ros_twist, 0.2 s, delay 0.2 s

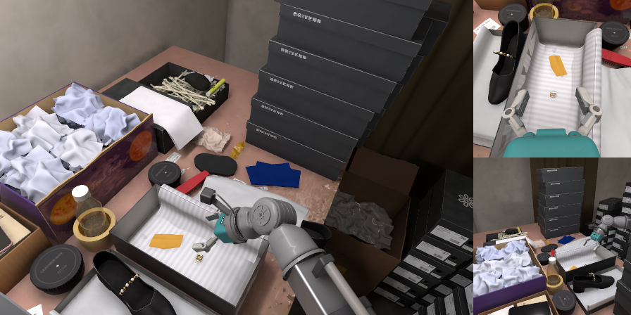R 703 207 132, 41 61 -68, 84 -54 1, 69. Camera 344 283 746, 66 -26 -71, -29 -95 8

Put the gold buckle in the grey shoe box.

finished: true
